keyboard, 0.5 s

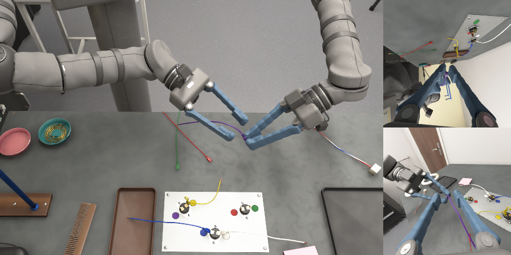R 103 638 443, 76 27 -59, -64 14 -76, 36. L 144 670 426, -81 51 -30, 14 -33 -93, 7. Camera 805, 0 82 57, 100 0 0

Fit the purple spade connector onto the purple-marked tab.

R> d11 f4 s9 e1 L> x7
